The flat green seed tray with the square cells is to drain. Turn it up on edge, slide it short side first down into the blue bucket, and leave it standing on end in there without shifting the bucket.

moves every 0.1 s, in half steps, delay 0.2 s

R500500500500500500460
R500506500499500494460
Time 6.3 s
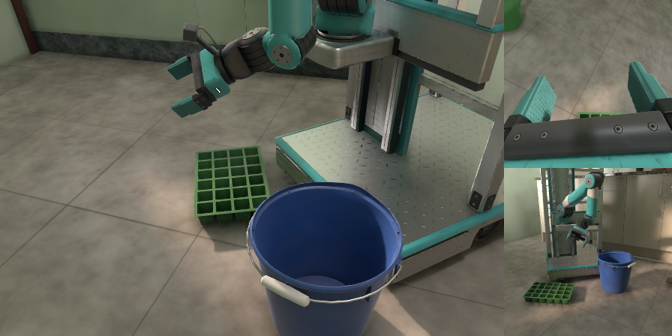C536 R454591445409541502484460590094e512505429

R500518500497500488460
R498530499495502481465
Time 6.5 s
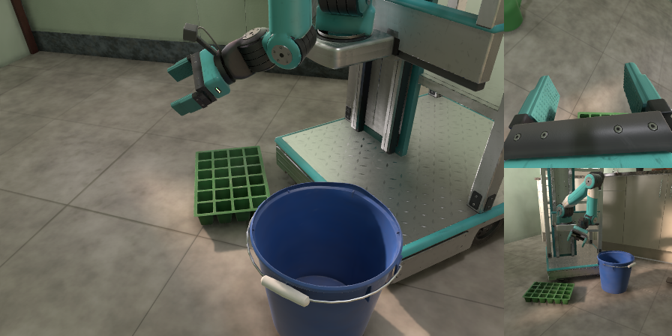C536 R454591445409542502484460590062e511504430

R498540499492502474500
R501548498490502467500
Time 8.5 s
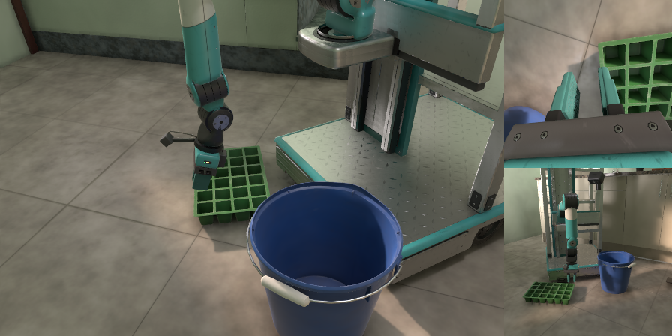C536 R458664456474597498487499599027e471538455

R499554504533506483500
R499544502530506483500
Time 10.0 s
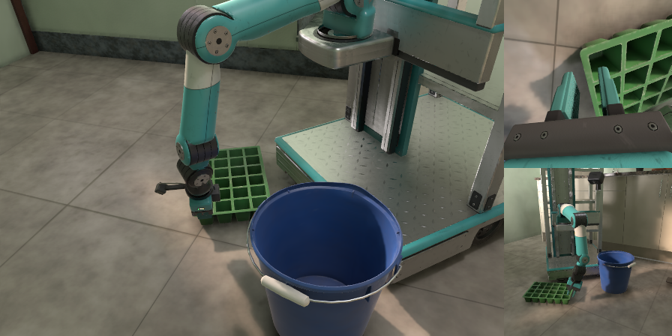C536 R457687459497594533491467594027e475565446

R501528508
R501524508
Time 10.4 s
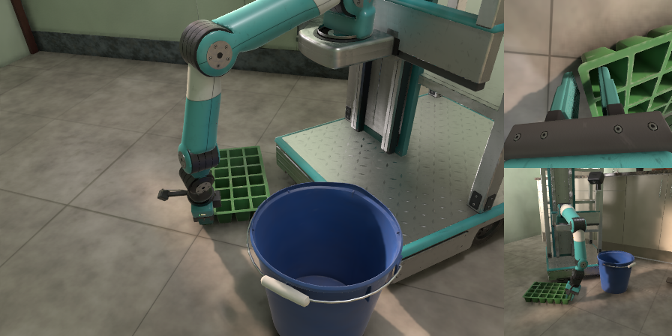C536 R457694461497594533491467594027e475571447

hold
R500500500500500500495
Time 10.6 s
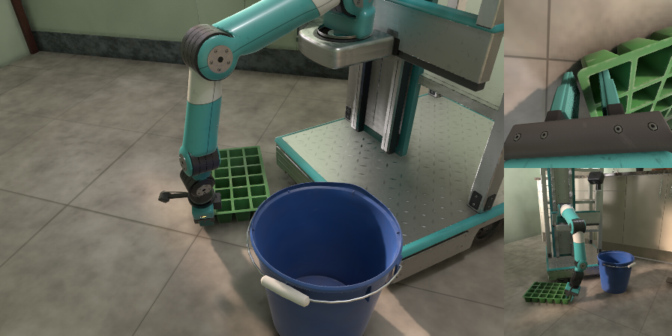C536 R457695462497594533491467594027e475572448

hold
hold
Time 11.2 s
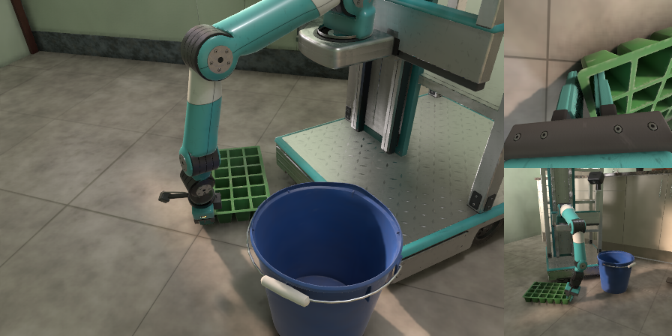C536 R458695462497594533491467594017e475572448

R500498500500500500496
hold
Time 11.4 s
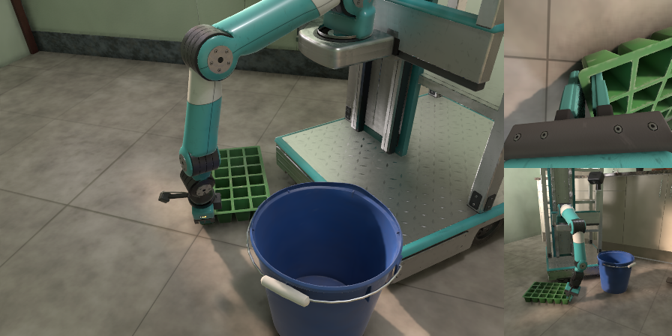C536 R458695462497594533491467594012e475572448

R500500500500500500497
hold
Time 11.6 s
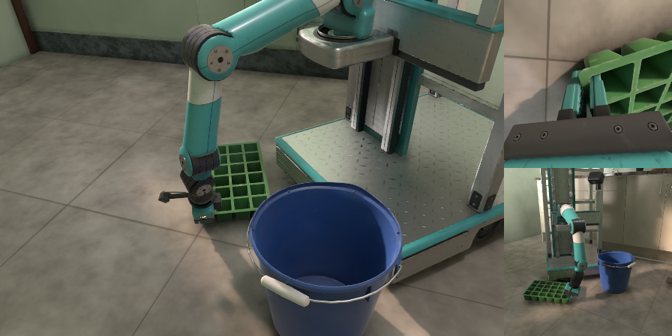C536 R457695462497594533491467594008e475572448

hold
hold
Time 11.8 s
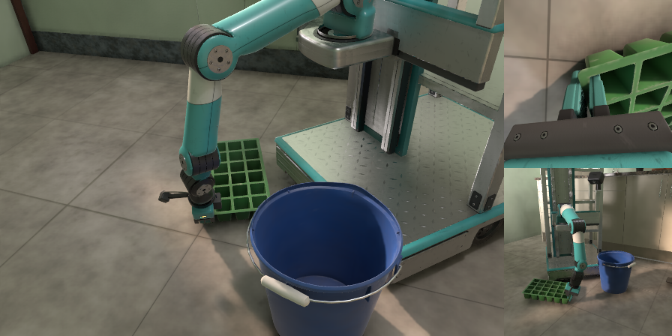C536 R458695462497594533491467594007e475572448

hold
R505488494500498500500
R508476486496498499500
R510464480494496498500
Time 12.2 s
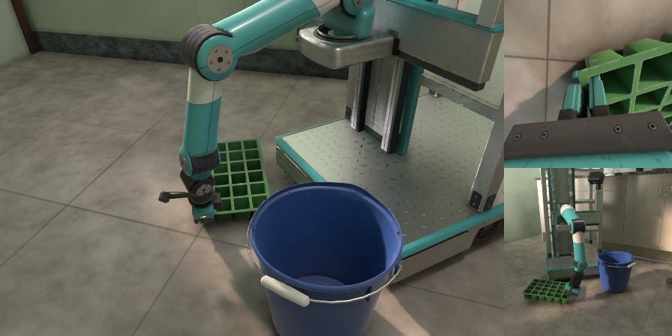C536 R458694461497594533490467594007e475571447

R515458476494496495500
R521444469490494493500
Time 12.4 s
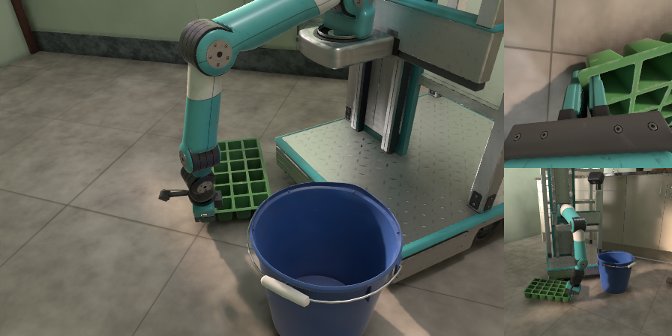C536 R459691459497595530489470595007e474567447

R525434464489492492500
R527422458486490489500
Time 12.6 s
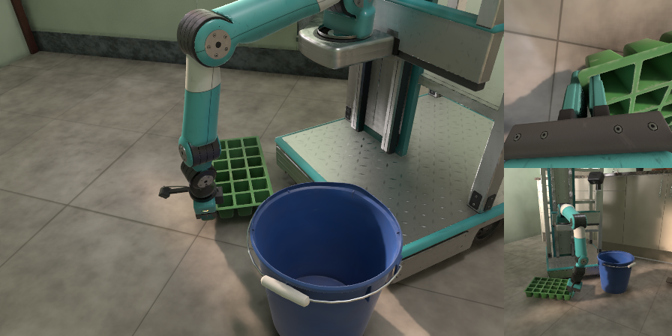C536 R461685456499596527486473595007e474560445

R531416453484490488500
R534406445482490487500
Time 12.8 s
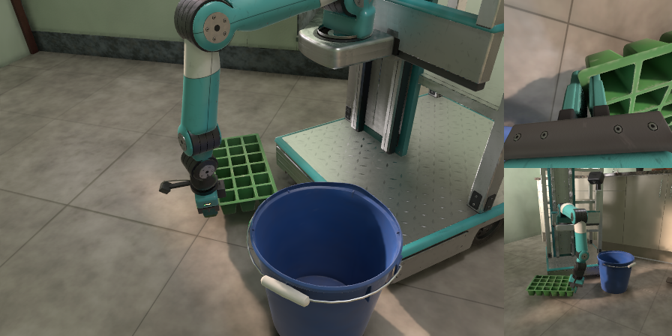C536 R464677452501598522482478596007e475552444

R537406445482490487500
R536402442480488487500
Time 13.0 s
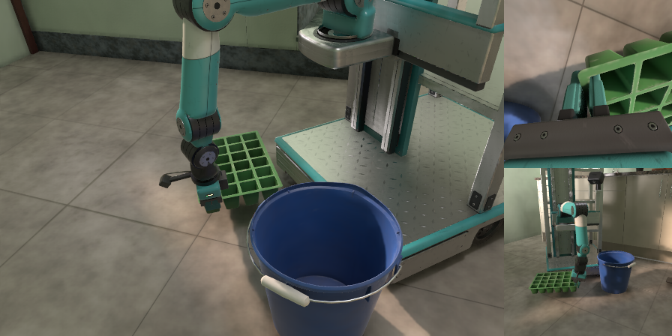C536 R467668446504599516478486596007e476541444

R537402445480488487500
R536402447482488487500
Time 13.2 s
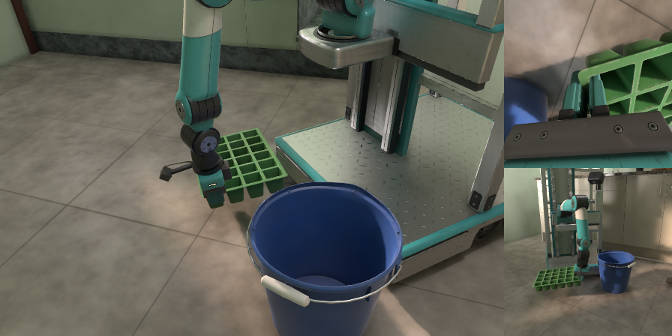C536 R471657440508599509473494596007e479531444

R537400445482488487500
R538402446481488488500
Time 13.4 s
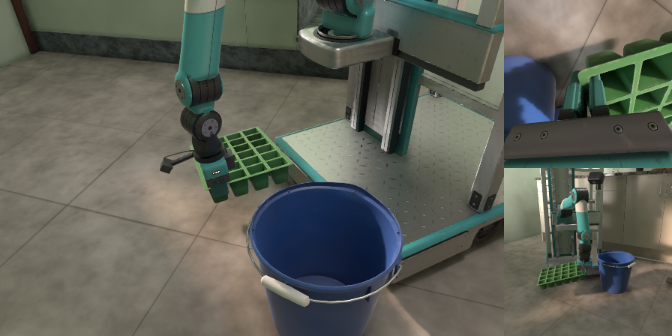C536 R475647434512599502469502595007e482521444

R538400446480488487500
R538400446480488487500
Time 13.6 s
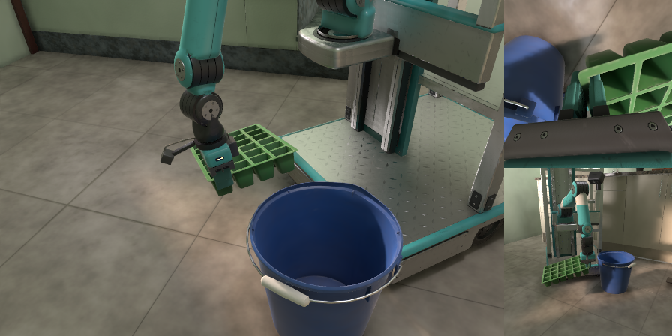C536 R478637429516599496465509593007e486513446

R539402449480488487500
R538400446480488490500
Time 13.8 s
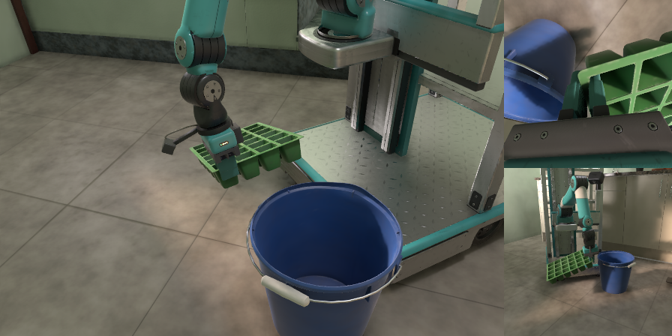C536 R482626423520597489462518591007e491505448

R538400446481488488500
R538400446481488488500
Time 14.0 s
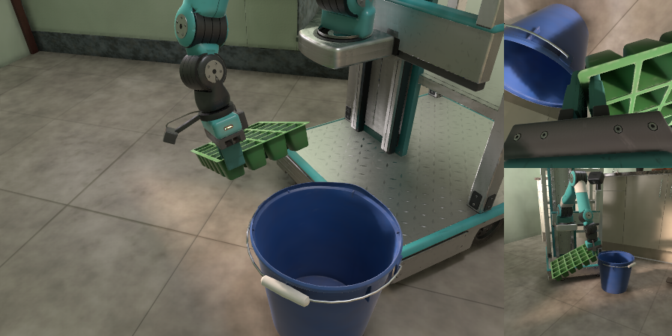C536 R486616417524595483459526587007e496498450

R537400448478490489500
R537400448478490489500
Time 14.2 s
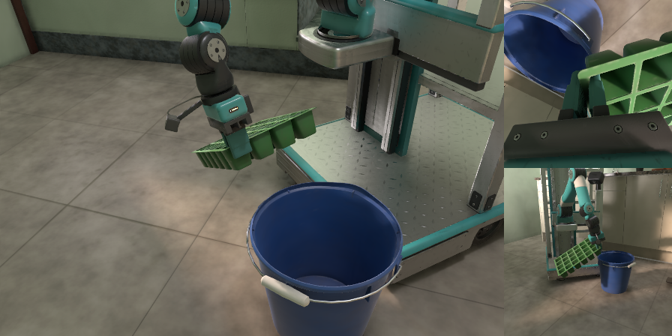C536 R490605412529593478456534583007e500492453

R537402448480490490500
R538400446480488490500
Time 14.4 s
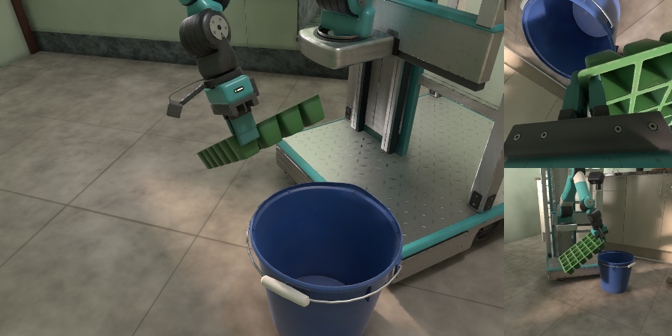C536 R494595406533590471455542579007e505488455

R540402447478488489500
R544402445478488489500
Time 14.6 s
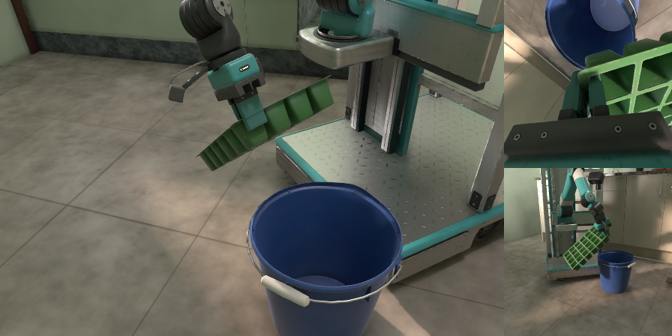C536 R498584401537587467453549574007e509484457

R547406445478488489500
R550412440477486487500
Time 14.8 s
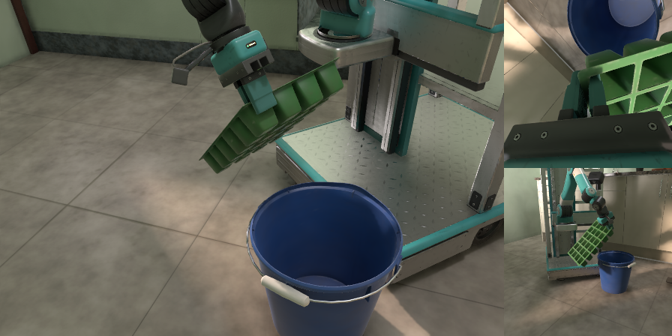C536 R503574395542582461452556567007e512482459

R557418435476486485500
R562428429475486481500
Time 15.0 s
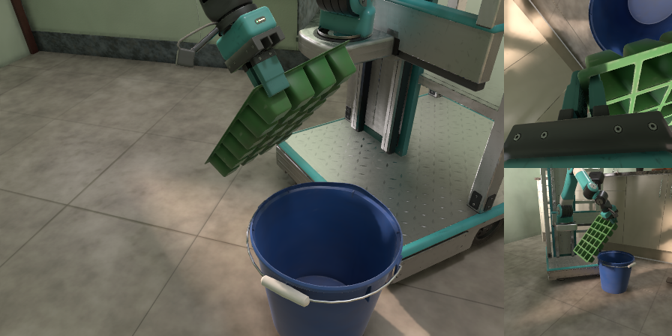C536 R508564389547577457451563560007e514481459

R565440424473486479500
R561456426476488479500
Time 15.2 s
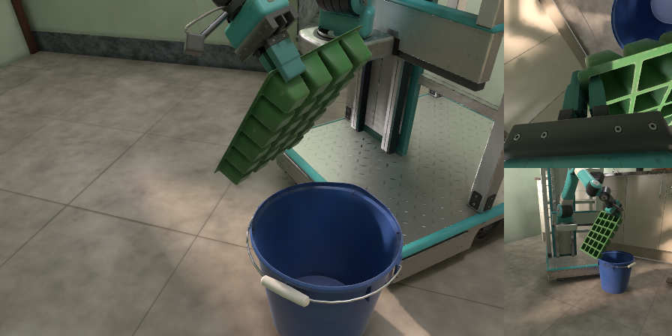C536 R514556381554570453453571552007e515481457

R554470436477490480500
R547482445480492483500
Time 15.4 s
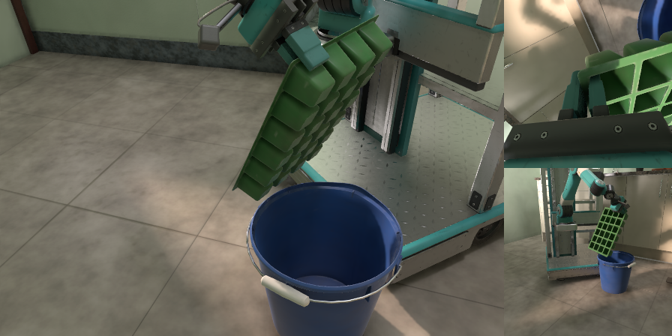C536 R521551373561561450456579543007e514484452

R541490456484494485500
R532496464487496488500
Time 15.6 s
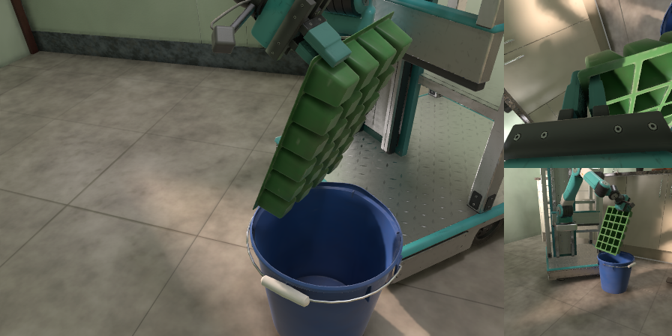C536 R526549367566554448459584535007e514486448

R525498471490496490500
R512500484
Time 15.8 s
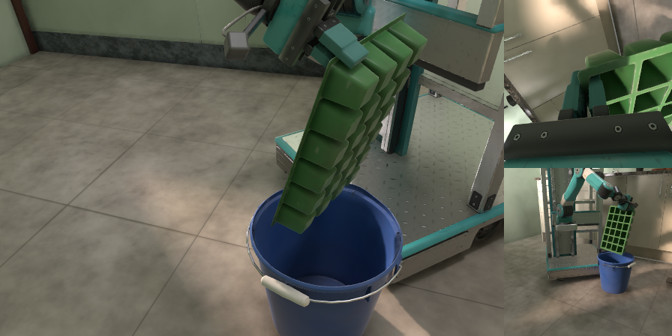C536 R529548363569548446463588530007e514489445

R504500495
R500500500
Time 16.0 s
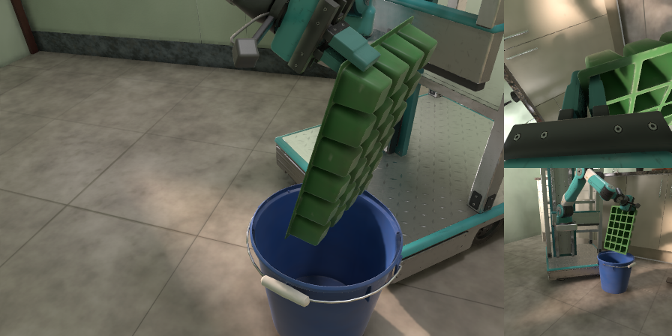C536 R531548361571545446464589528007e513490443

hold
R500502500
R499518502500500497500
R499536502
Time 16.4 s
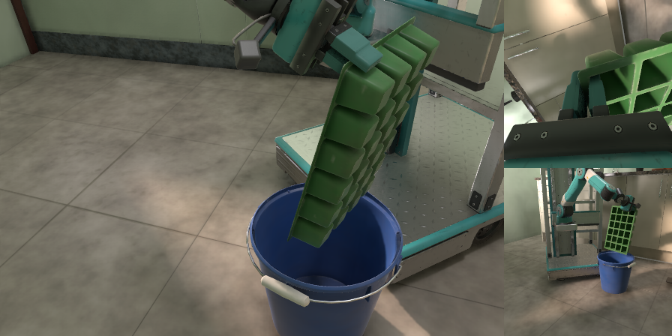C536 R531548361571545446464589528007e513490443

R496552502
R496562502498500499500
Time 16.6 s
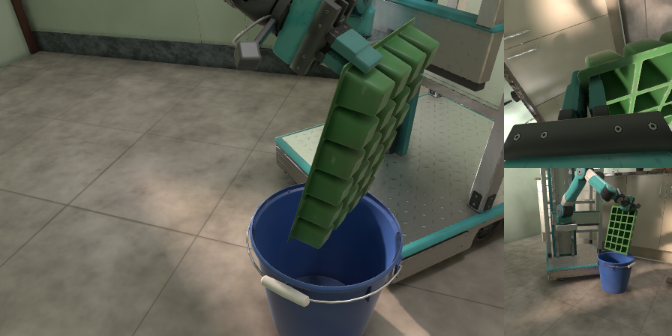C536 R531551361572544446465590528007e512492442

R496572502
R496584502500500497500
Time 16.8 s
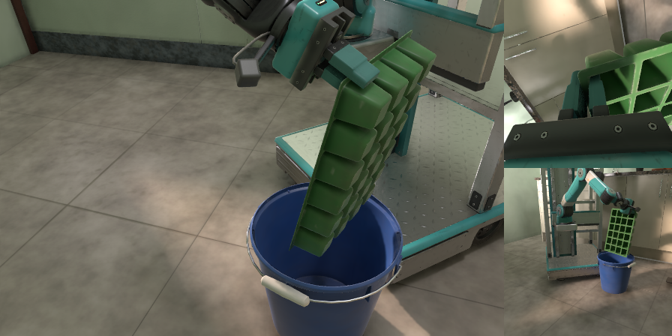C536 R531557361572544446465590527007e510495440

R495590504500500497500
R495594504498500496500
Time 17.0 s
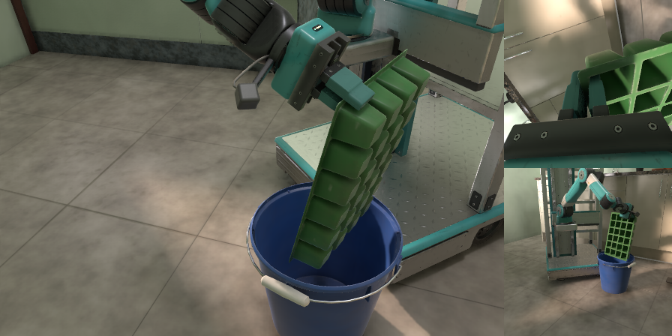C536 R530565362572543446466590526007e508499437

R495590504
R495590504500500497500
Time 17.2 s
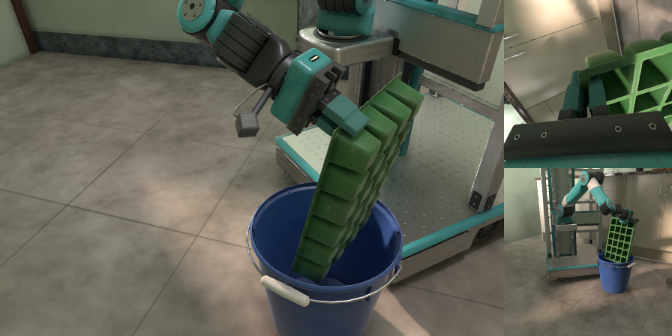C536 R530574362572542445467591526007e505505434

R495576504
R498570503500502497500
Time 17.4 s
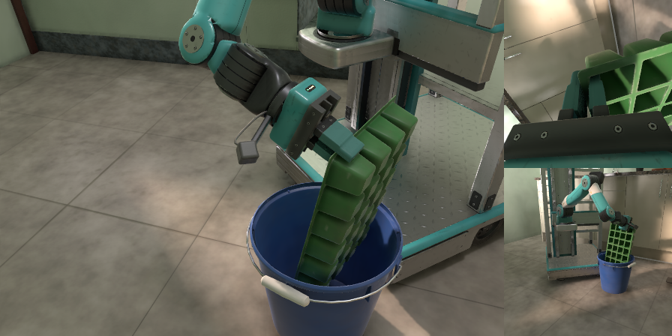C536 R529584362573541445468591525007e502512431

R498558503
R498546503498500499500
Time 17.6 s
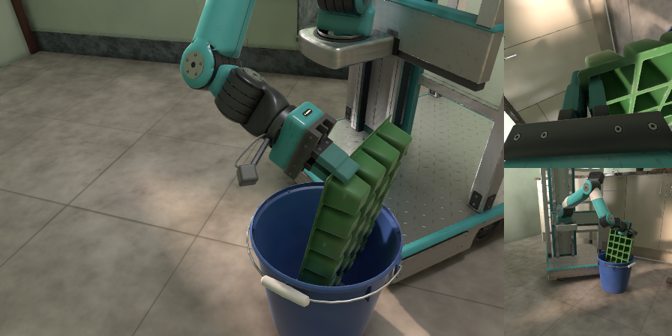C536 R529592363573540445469592525007e500518429

R499536502
R500528500
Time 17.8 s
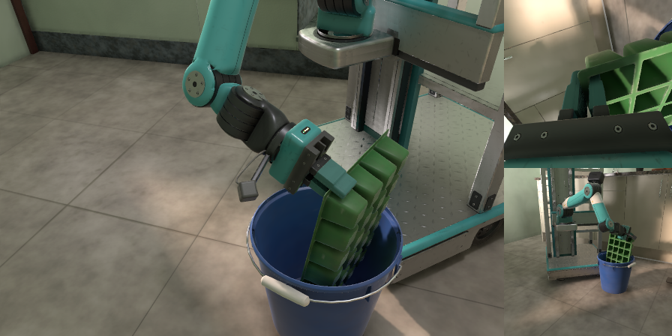C536 R529598363573539444469592524007e498522428

R500514500
hold
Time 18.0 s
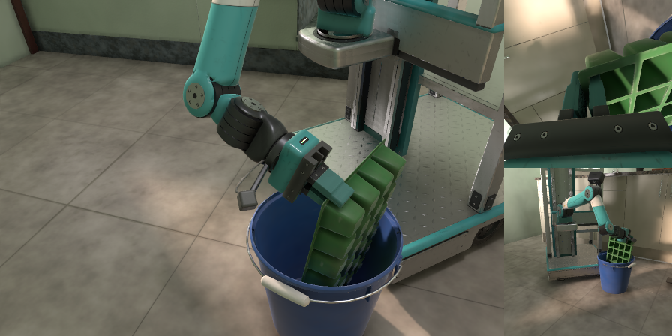C536 R528601363573539444469592524007e497525427

hold
R499504502501500498516
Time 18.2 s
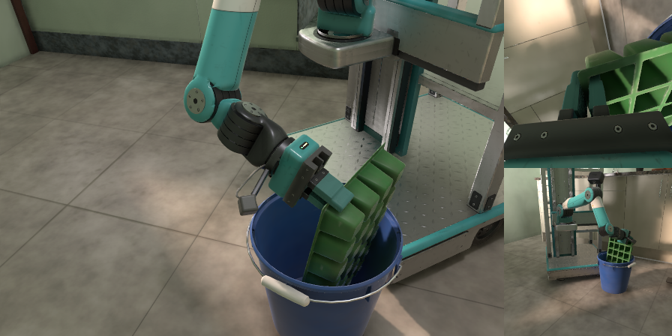C536 R528602363573539444469592524007e497525427

hold
hold
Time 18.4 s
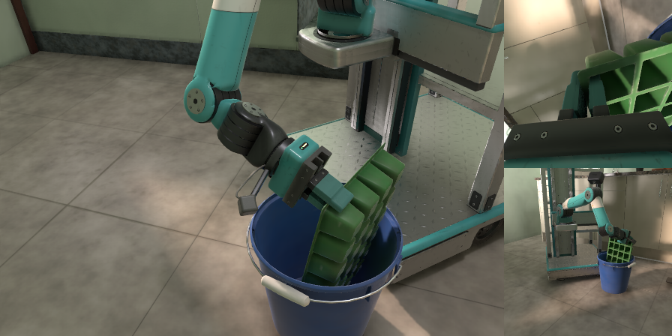C536 R528602363573539444469592524013e497525427

hold
R499498502
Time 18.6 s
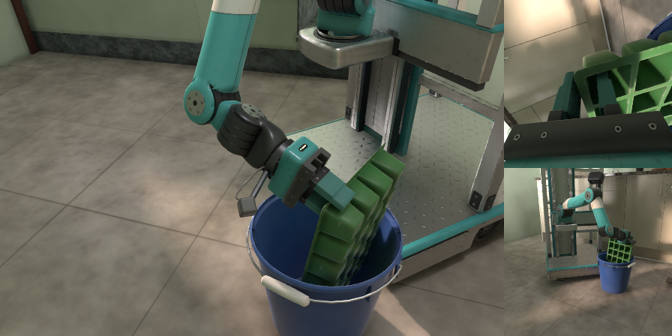C536 R528603363573538444470592524023e497525427

R487492510
R471484521500500500540
R457472530500500500540
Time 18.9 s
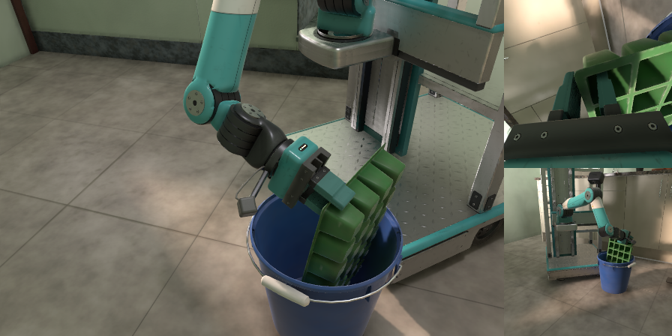C536 R528602364574538444470592524023e496525428

R449464537500500500540
R452448534500500500537
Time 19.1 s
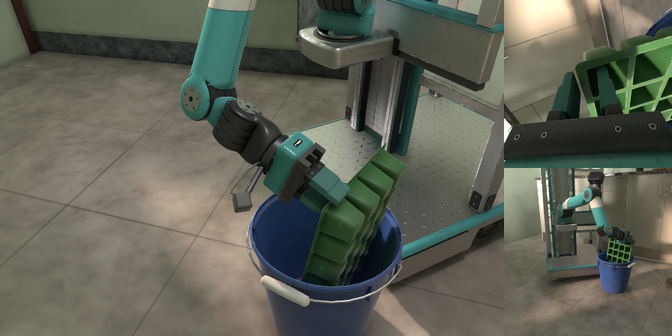C536 R524600366573538444470592524047e494523431

R461436528
R474436521
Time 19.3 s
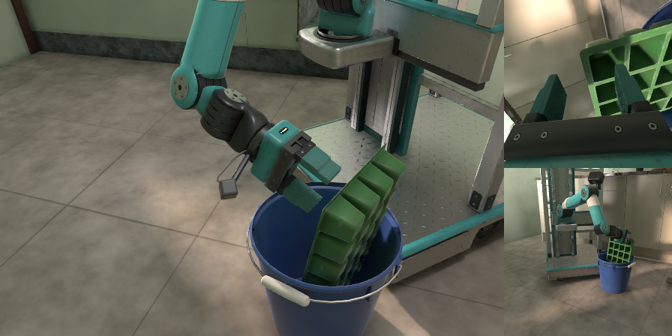C536 R519596370573538444470592524080e492519435

R483448512
R494472505
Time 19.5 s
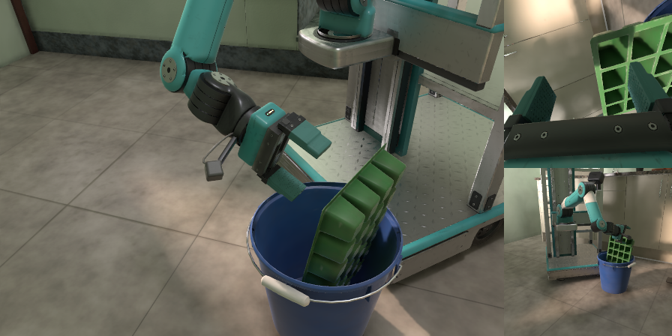C536 R515589373573538444470592524094e491514439

hold
R500500500
